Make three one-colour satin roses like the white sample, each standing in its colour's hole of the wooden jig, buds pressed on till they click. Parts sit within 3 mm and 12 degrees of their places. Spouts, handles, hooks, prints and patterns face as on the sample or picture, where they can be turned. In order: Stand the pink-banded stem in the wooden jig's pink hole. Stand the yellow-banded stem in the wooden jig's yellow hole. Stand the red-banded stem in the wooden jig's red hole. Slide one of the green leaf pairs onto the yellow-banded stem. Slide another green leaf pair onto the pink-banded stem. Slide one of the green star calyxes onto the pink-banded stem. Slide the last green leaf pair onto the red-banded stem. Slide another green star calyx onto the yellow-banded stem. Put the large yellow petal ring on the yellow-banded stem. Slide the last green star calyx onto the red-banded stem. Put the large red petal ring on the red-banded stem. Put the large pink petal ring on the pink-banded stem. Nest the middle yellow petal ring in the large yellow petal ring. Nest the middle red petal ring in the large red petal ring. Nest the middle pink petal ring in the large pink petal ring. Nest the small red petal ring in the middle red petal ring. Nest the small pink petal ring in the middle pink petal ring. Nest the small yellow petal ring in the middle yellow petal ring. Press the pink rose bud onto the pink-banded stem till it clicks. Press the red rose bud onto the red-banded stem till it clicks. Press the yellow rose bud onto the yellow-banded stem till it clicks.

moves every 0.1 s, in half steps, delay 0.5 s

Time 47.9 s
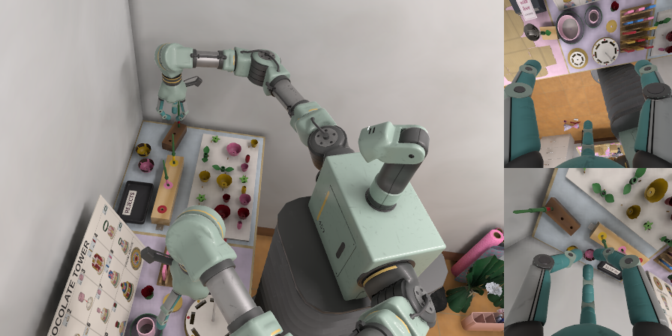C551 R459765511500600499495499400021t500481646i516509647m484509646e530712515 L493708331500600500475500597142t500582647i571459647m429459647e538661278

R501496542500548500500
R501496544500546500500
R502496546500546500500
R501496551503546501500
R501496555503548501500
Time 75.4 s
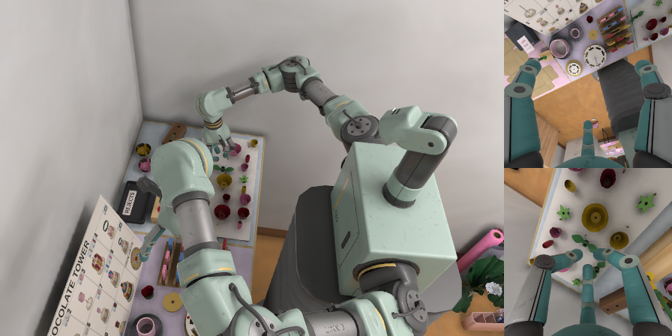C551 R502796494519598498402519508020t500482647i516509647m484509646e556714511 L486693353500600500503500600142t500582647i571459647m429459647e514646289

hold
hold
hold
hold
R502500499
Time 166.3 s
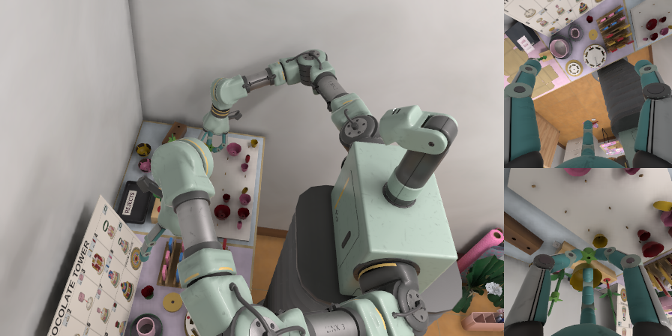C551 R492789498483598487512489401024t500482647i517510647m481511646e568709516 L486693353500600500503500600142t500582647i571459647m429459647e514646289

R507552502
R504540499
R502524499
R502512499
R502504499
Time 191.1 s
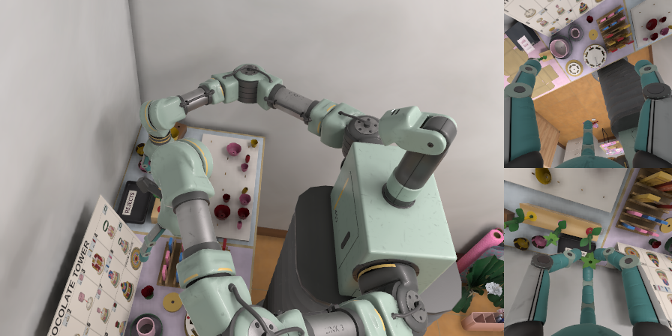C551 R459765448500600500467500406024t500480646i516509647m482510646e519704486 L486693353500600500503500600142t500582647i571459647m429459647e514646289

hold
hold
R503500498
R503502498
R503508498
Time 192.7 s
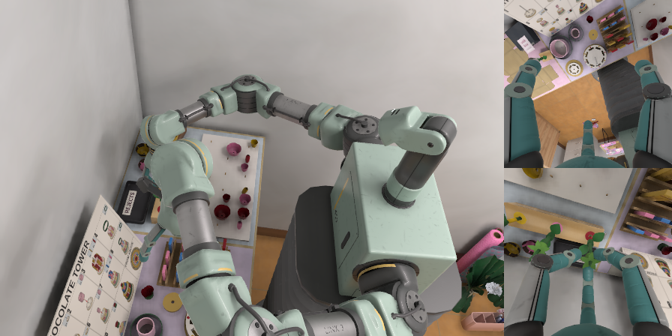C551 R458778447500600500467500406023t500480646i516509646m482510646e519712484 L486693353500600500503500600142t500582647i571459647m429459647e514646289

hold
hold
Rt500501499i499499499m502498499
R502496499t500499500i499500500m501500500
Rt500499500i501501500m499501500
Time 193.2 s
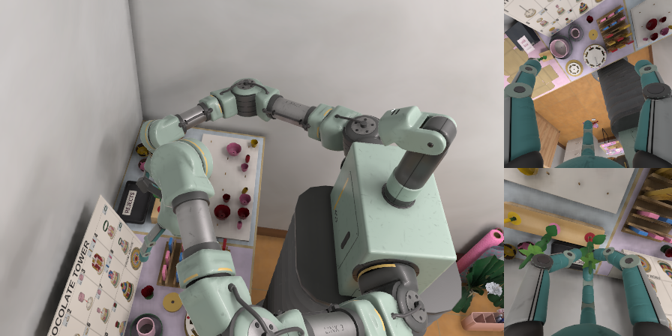C551 R458781447500600500467500406023t500480646i516509646m482510646e519714483 L486693353500600500503500600142t500582647i571459647m429459647e514646289

Rt500498500i502502500m497502500
Rt500496500i504502500m496502500
Rt500495500i506503500m495502500
Ri505503500m497502500
Rm498501500
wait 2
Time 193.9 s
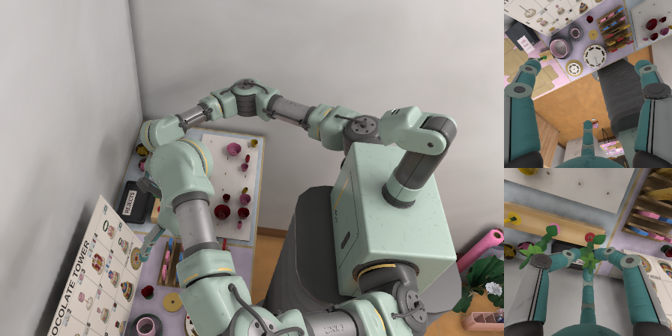C551 R458781447500600500467500406027t500478646i518510647m480512647e519714483 L486693353500600500503500600142t500582647i571459647m429459647e514646289

hold
R503494498
R504484499
R504472499
R504460502
R504452499
R506448501t500491500i507505500m493504500
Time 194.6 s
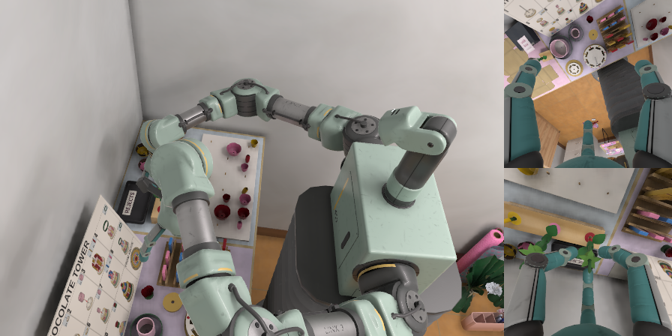C551 R458781447500600500467500406037t500474646i523513647m477514647e519714483 L486693353500600500503500600142t500582647i571459647m429459647e514646289

R509448498t500488500i510506500m490506500
R523452501500502500500
R545462497500504500500
R569484499500506500500
R589512497500508500500
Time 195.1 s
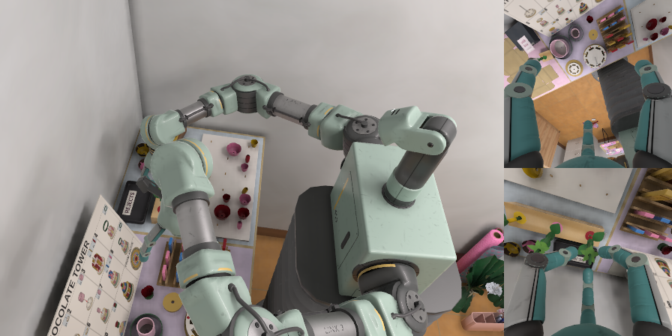C551 R458776447500600500467500406037t500474646i523513647m477514647e519711484 L486693353500600500503500600142t500582647i571459647m429459647e514646289

R602538497500510500500
R608556495500512500500
R611566496499514498500
R611570496499516498500
R608574495500516497500
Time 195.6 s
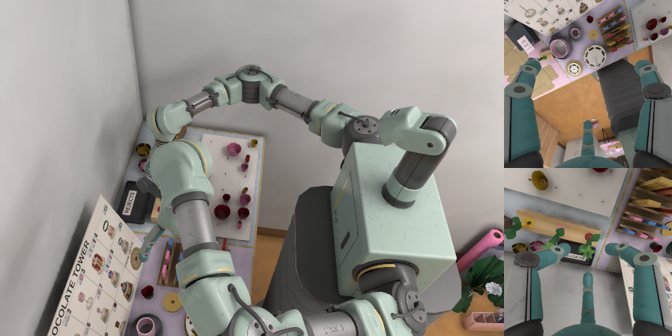C551 R466767447499600500465500406060t500462646i533519647m467519647e524706492 L486693353500600500503500600142t500582647i571459647m429459647e514646289

R601580495502514499500
R586582496500510500500
R568584497500508500500
R546574496500506500500
R526560498500504500500
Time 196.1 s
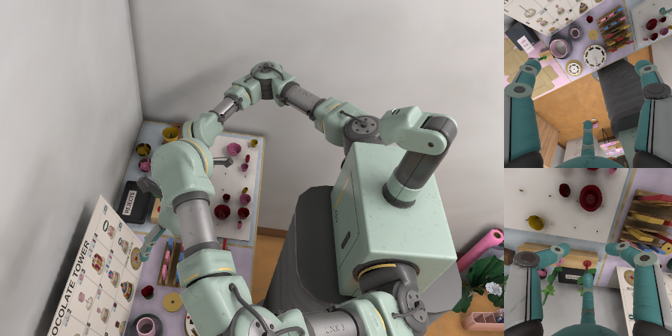C551 R487779447499600500456500410061t500462646i533519647m467519647e534711499 L486693353500600500503500600142t500582647i571459647m429459647e514646289

R510540497
R504522499
R503508498
hold
hold
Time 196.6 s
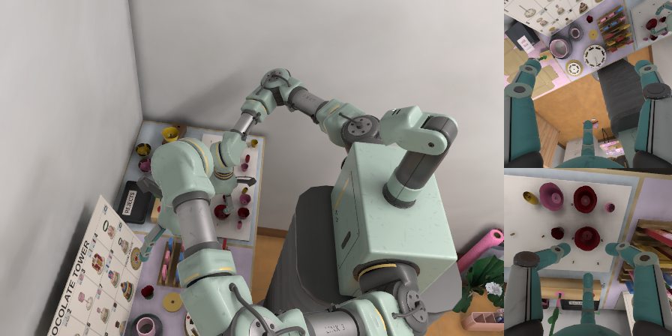C551 R505797446500600500449500414061t500462646i533519647m467519647e543720503 L486693353500600500503500600142t500582647i571459647m429459647e514646289

hold
R502502499
R502510499
R503524500
R503536500
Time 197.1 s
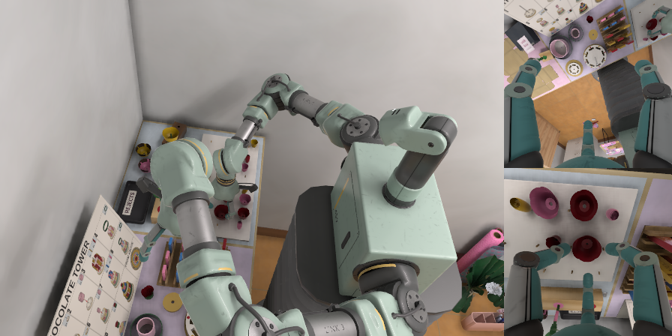C551 R506803446500600500448500414061t500462646i533519647m467519647e544723502 L486693353500600500503500600142t500582647i571459647m429459647e513646290

R504540502
R503532500t500503500i498499500m503498500
R503522500i496497499m505497499
R502512499i498499500m502499500
Rt500503500i496498499m504498499
Rt500500501i500500501m499500500
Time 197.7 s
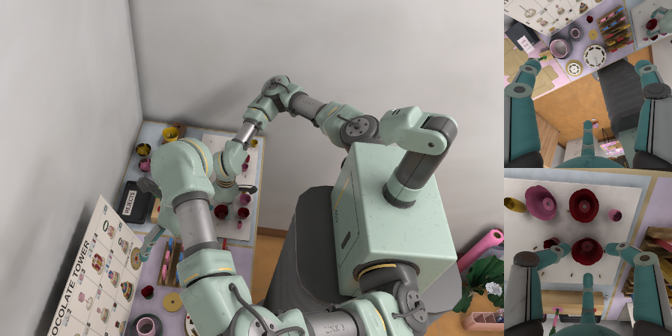C551 R506807447500600500448500414061t500462646i533519647m467519647e544725501 L486693353500600500503500600142t500582647i571459647m429459647e514646289

hold
Rt500505500i497498500m503498500
Ri495497500
Rt500506500
Rt500502500i498499500m501499500
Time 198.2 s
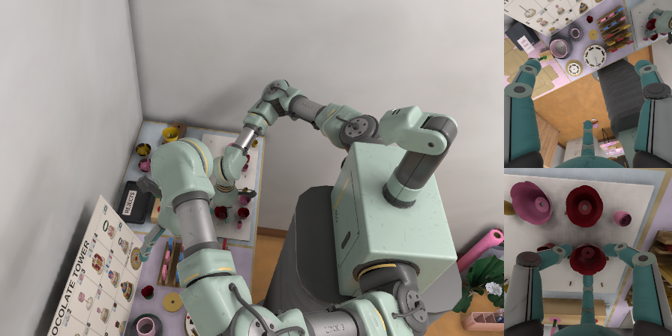C551 R506813447500600500448500414054t500465646i530518646m470518646e545728500 L486693353500600500503500600142t500582647i571459647m429459647e514646289

Rt500504499i496497498m504498499
Rt500504498
hold
Rm504497499
hold
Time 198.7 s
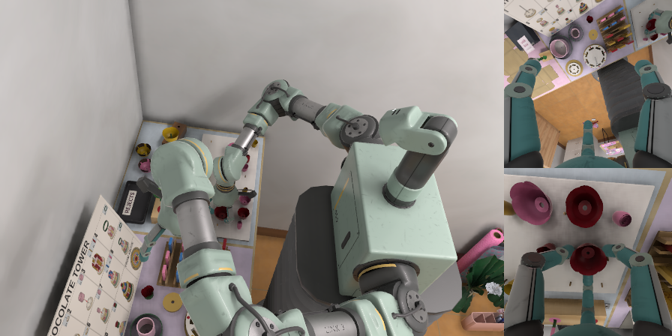C551 R506813447500600500448500414049t500468647i528516647m471517647e545728500 L486693353500600500503500600142t500582647i571459647m429459647e514646289

hold
R502494496
R502490496
R500484497
R502478499
R500466500500502500500
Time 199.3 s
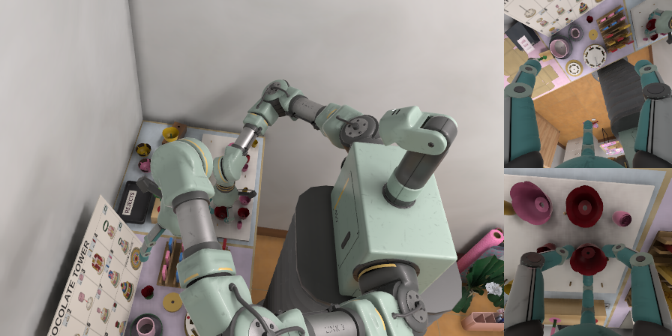C551 R506813447500600500448500414048t500469647i528516646m472516646e545728500 L486693353500600500503500600142t500582647i571459647m429459647e514646289

R497456500
R486444498500506500500
R473436497500510500500
R453424497500518500500
R436416497500522500500
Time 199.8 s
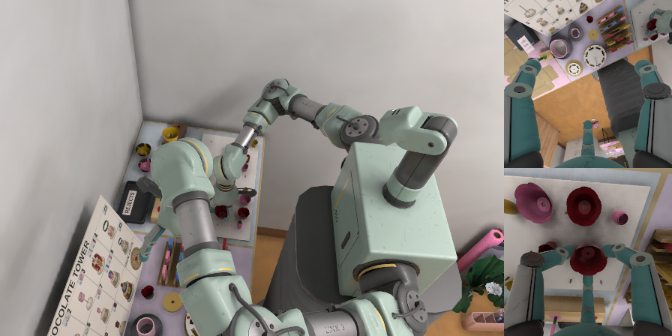C551 R506810447500600500448500414048t500469647i528516646m472516646e545727501 L486693353500600500503500600142t500582647i571459647m429459647e514646289

R422408498500528500500
R416406497500532500500t500503499i496498499
R412406498500534500500
R410406496500534500500
R412406498500534500500
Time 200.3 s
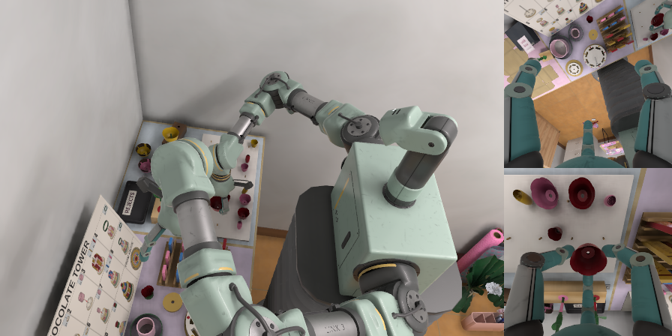C551 R501797447500600500442500419048t500469647i528516646m472516646e542721502 L486693353500600500503500600142t500582647i571459647m429459647e514646289

R412406498501534502500
R416410497501530502500
R420416496501526502500
R432430498500518500500
R444444499500514500500
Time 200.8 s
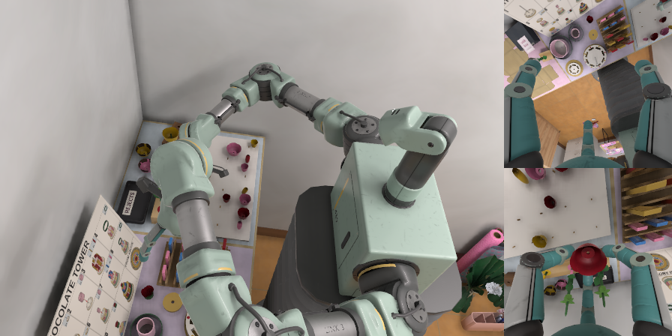C551 R481778447500600500424500435048t500468646i528516646m471516646e532711497 L486693353500600500503500600142t500582647i571459647m429459647e514646289

R462466498
R476482498
hold
R497498500
hold
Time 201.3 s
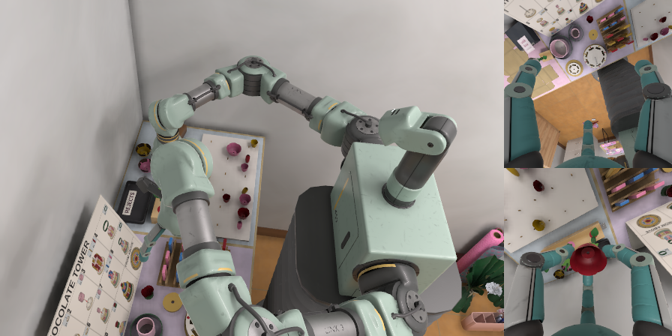C551 R463760447500600500413500452048t500468646i528516646m471516646e521699489 L486693353500600500503500600142t500582647i571459647m429459647e514646289

hold
R503498498
hold
hold
R502502499
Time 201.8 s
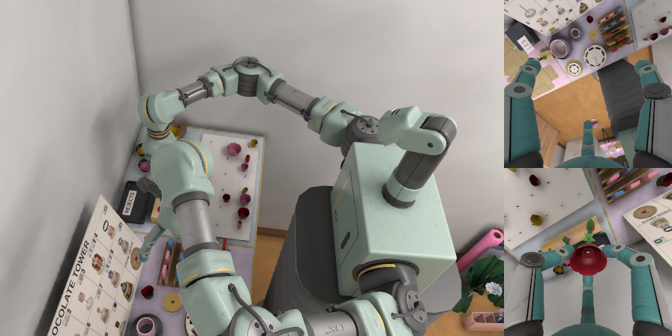C551 R458757447500600500411500454048t500468646i528516646m471516646e518697486 L486693353500600500503500600142t500582647i571459647m429459647e514646289

R502508499
R502522499
R502534499
R503542498
R502540499
R503532498
R502524499
R503522498
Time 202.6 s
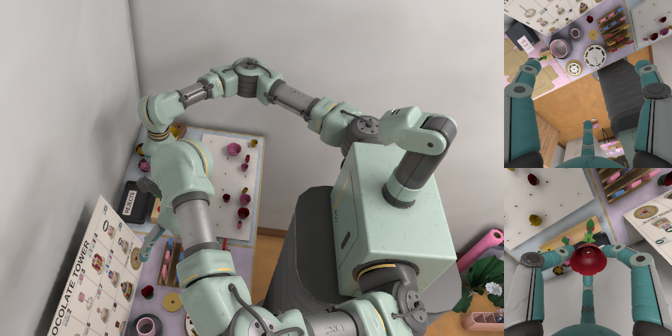C551 R458759447500600500411500454048t500468646i528516646m471516646e518698486 L486693353500600500503500600142t500582647i571459647m429459647e514646289

R502524499
R500526497
R500526497
R502520499
R502512499
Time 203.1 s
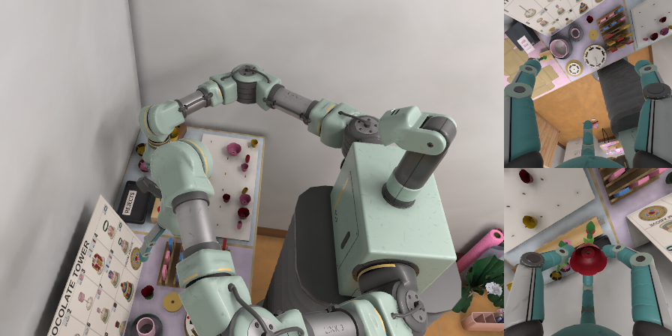C551 R458768447500600500411500454048t500468646i528516646m471516646e518703485 L486693353500600500503500600142t500582647i571459647m429459647e514646289

hold
hold
hold
Rt500502500i498498500m504498499
Rt500501500i499499500m501499500
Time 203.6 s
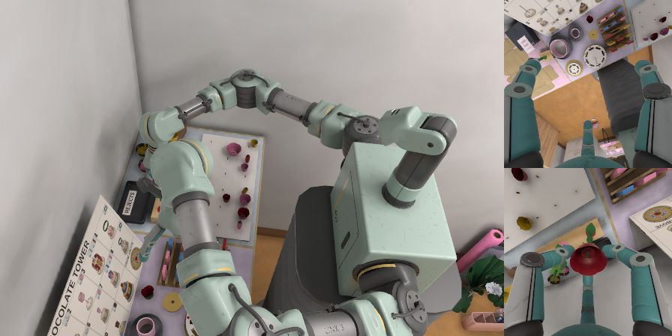C551 R458774447500600500411500454048t500468646i528516646m471516646e518707484 L486693353500600500503500600142t500582647i571459647m429459647e514646289

Rt500499500i501500500m499500500
Rt500498500i502501500m498501500
Rt500497500i503502500m497502500
Rt500496500i504503500m496502500
Rt500496500i503502500m497502500
hold
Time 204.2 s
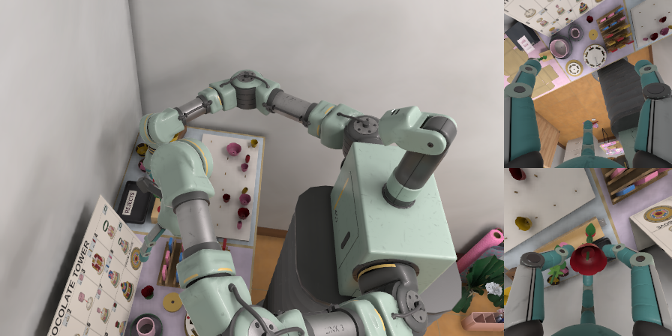C551 R458775446500600500411500454049t500468647i528516647m472516646e518708484 L486693353500600500503500600142t500582647i571459647m429459647e514646289

Rt500498500
Ri501500500
hold
R504494499
R504490499
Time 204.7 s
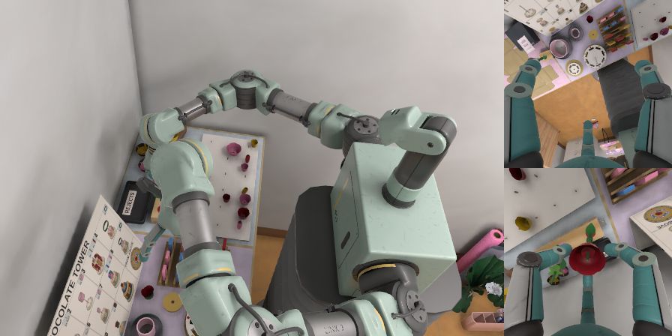C551 R458775446500600500411500454060t500462647i533519647m467519647e518708484 L486693353500600500503500600142t500582647i571459647m429459647e514646289

R504484499
R504476499
R506464501
R509456506
R520454520
R534462540
R552482561
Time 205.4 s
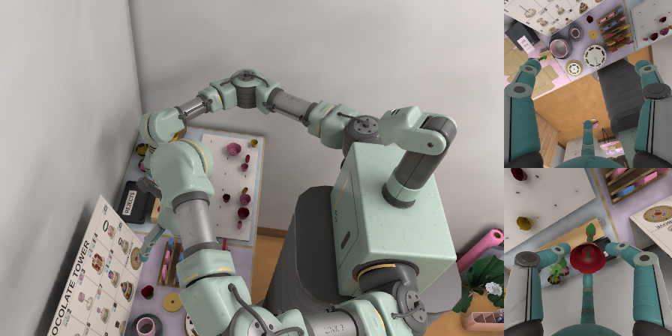C551 R458773447500600500411500454061t500461647i533519647m467519647e518707484 L486693353500600500503500600142t500582647i571459647m429459647e514646289

R566506580
R573530590
R577544595
R577552595
R579552594
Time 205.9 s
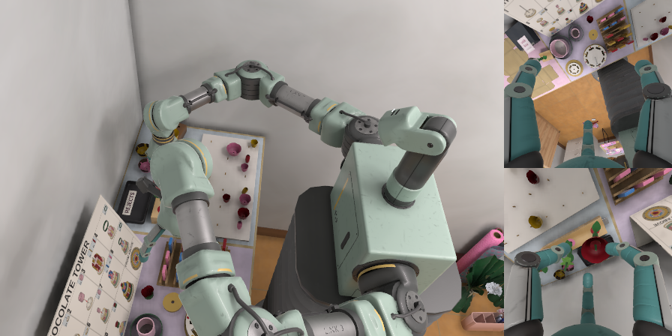C551 R462765451499600500411500454061t500461647i533519647m467519647e521702488 L486693353500600500503500600142t500582647i571459647m429459647e514646289

R579552594
R579552594
R577552595
R577552595
R577552595
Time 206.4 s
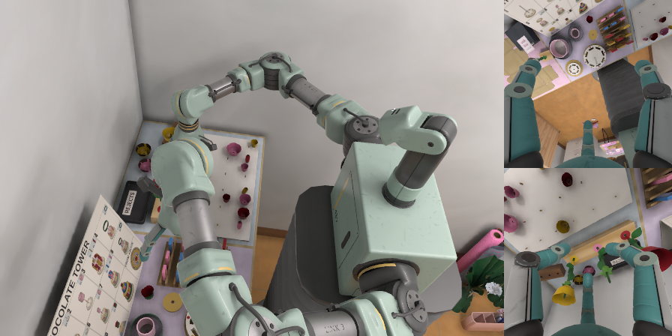C551 R477773471500600500411499454061t500461647i533519647m467519647e538705503 L486693353500600500503500600142t500582647i571459647m429459647e514646289

R577552595
R576552593
R573550590
R566548580
R557544567
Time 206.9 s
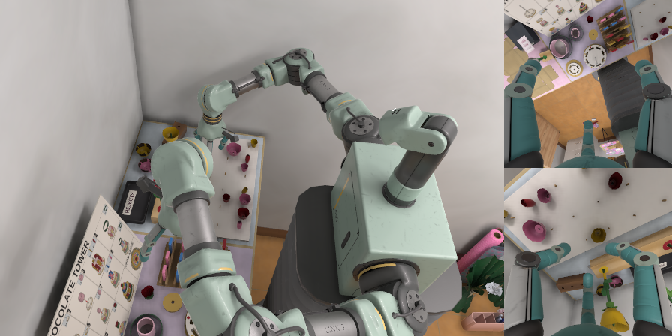C551 R496787495500600500411500454061t500461647i533519647m467519647e561707515 L486693353500600500503500600142t500582647i571459647m429459647e514646289

R542536546
R527528530
R514518512
R507510502
R503502498
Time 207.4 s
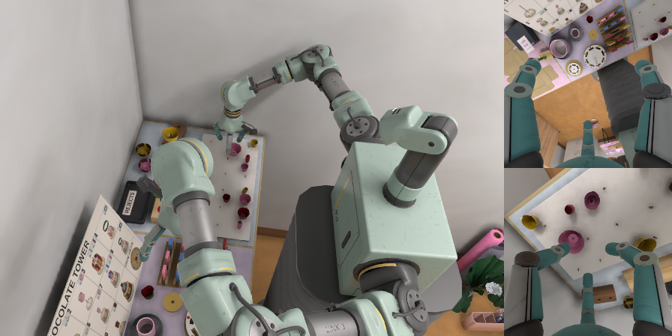C551 R510798513500600500411500454061t500461647i533519647m467519647e572705518 L486693353500600500503500600142t500582647i571459647m429459647e514646289

hold
hold
R502502499
R502508499
R500524497
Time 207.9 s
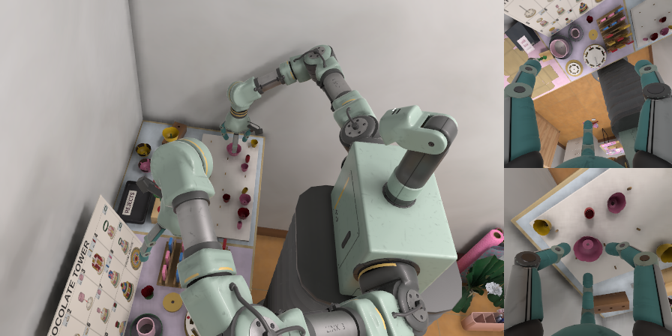C551 R514803518500600500411500454061t500461647i533519647m467519647e574706518 L486693353500600500503500600142t500582647i571459647m429459647e514646289

R500536497
R500540497
R500532497t500501500i499500500m501500500
R502520499t500504499i495497499m505497499
R500510497t500503500i498499500m502499500
R502504499t500504499i495497499m504497499
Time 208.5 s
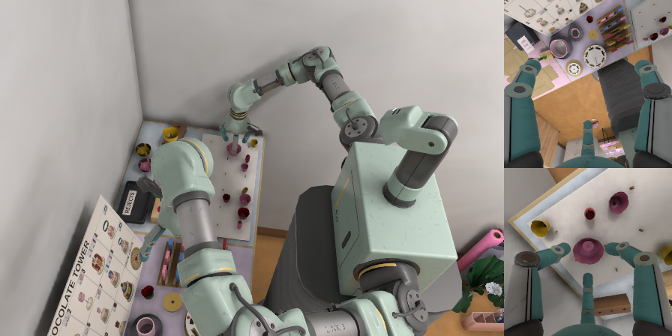C551 R514807518500600500411500454061t500461647i533519647m467519647e573708518 L486693353500600500503500600142t500582647i571459647m429459647e514646289

Rt500501500i500500501m500500501
hold
Rt500503500i497498500m503499500
Rt500504501i495497500m505497500
Rt500504500
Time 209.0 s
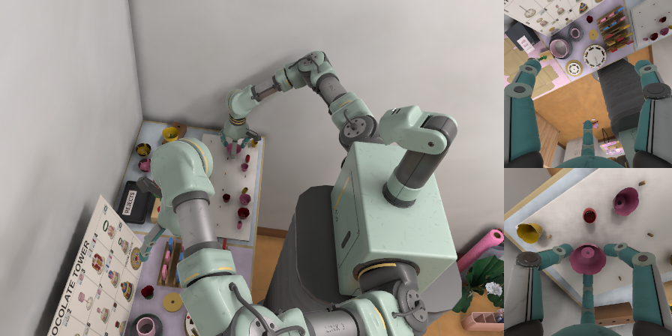C551 R514812518500600500411500454055t500464646i531518646m470518646e571711517 L486693353500600500503500600142t500582647i571459647m429459647e514646289

Rt500501500i498499500m501499500
Rt500503498i495497498m504498498
hold
Rt500503499
hold
Ri496498499
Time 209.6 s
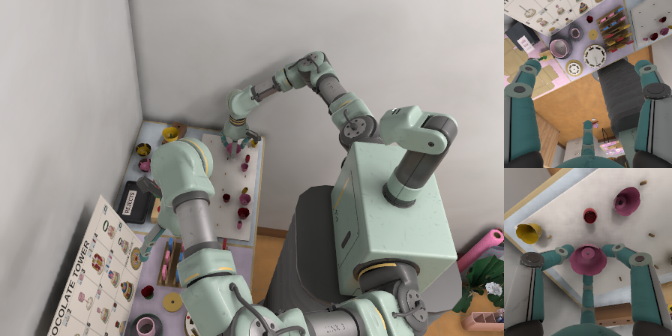C551 R514813518500600500411500454049t500467647i528516647m472516647e571711517 L486693353500600500503500600142t500582647i571459647m429459647e514646289

hold
hold
R502494496
R503490498
R502482499
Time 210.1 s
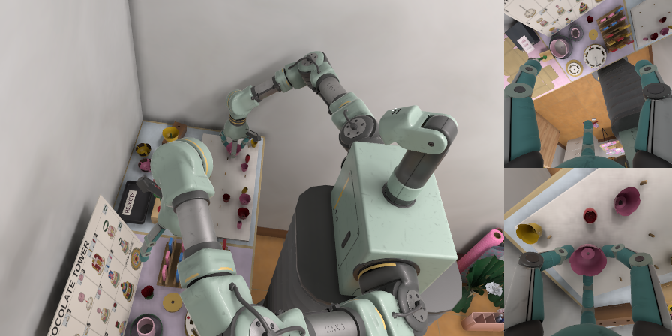C551 R514813518500600500411500454048t500467646i527516647m472516646e571711517 L486693353500600500503500600142t500582647i571459647m429459647e514646289

R502476499
R500466497
R498458494500498500500
R487448485500494500500
R475442473500488500500
R456434458500482500500
R443430445500476500500
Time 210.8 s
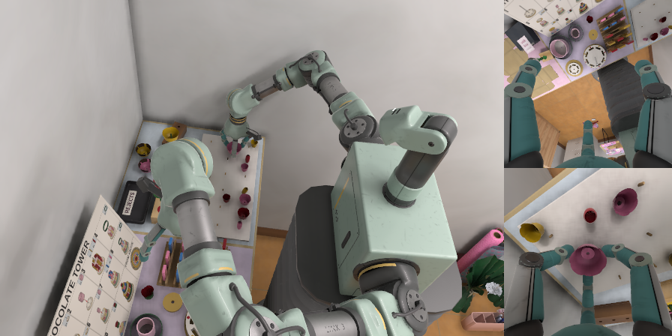C551 R514811518500600500411500454048t500467646i527516647m472516646e572710517 L486693353500600500503500600142t500582647i571459647m429459647e514646289

R430428435500470500500i497497498e446498487
R424428430500464500500
R420428428500460500500
R421430426500460500500
R421430426500458500500
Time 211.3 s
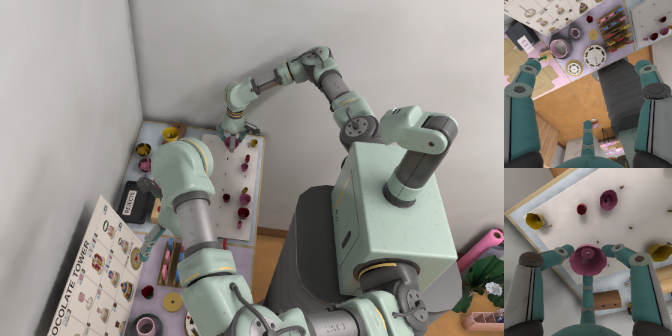C551 R508799513500600500415500447048t500467646i527516647m472516646e571706517 L486693353500600500503500600142t500582647i571459647m429459647e514646289

R421430426502458499500
R420428428500458500500
R420428428500458500500
R421428426500460500500
R421430426501462502500
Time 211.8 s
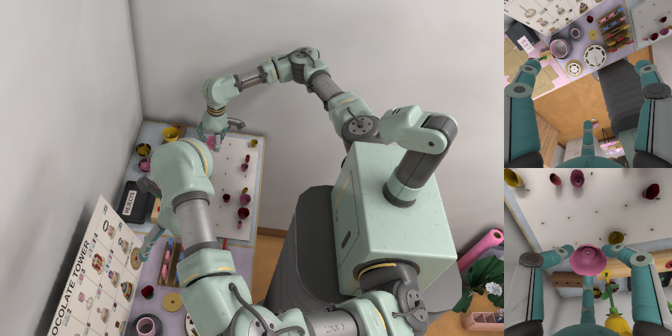C551 R493785500500600500431500428048t500467646i528515646m472516646e560706514 L486693353500600500503500600142t500582647i571459647m429459647e513646289

R425434428501468502500
R429438433501472502500
R439448441500480500500
R449458451500484500500
R465474466
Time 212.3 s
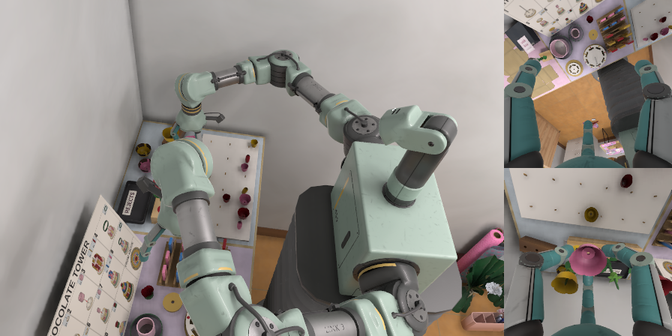C551 R475770484500600500457500410048t500467646i528515646m472516646e542705506 L486693353500600500503500600142t500582647i571459647m429459647e514646289

R479488478
R492498489
Rt500504499i496498500m502498500
R503500498
hold
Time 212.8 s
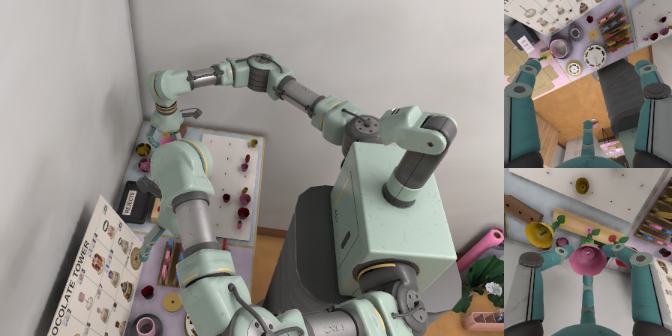C551 R459758471500600500476500403048t500467646i528515646m472516646e526700495 L486693353500600500503500600142t500582647i571459647m429459647e514646289

hold
Rt500503499m504497499
hold
hold
R503500498
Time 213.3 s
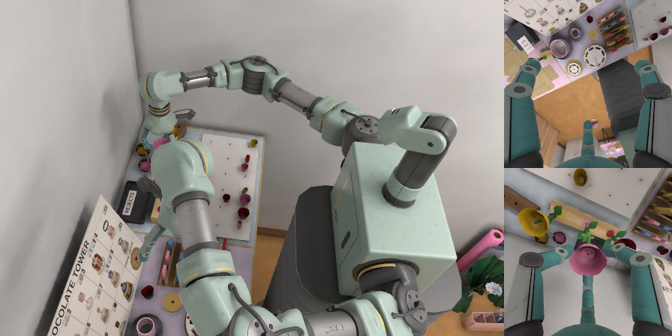C551 R456757468500600500478500402048t500468646i528516647m472516647e523700492 L486693353500600500503500600142t500582647i571459647m429459647e514646289

R503506498
R502522499
R502536499
R502542499
R502538499
R502530499
R503524498
